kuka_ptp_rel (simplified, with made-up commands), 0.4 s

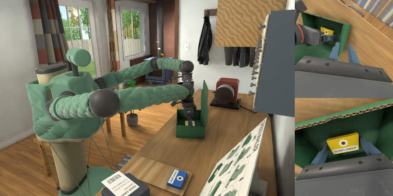R joints 112 33 -110 96 -78 75 -126, 828 -94 28, 14 4 -99, -10 99 2, 99. L joints 108 38 -95 96 -63 73 -119, 793 59 131, 3 -42 -91, -6 91 -42, 28. Torso joints 483. Base. Camera 852 -1141 570, -24 91 -34, 97 24 -4

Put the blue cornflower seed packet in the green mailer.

R: PTP_REL {A1 2.63, A2 0.93, A3 2.21, A4 -0.18, A5 2.35, A6 3.75, A7 -0.98}
L: PTP_REL {A1 0.02, A2 0.01, A3 0.00, A4 0.05, A5 -0.01, A6 -0.01, A7 0.03}
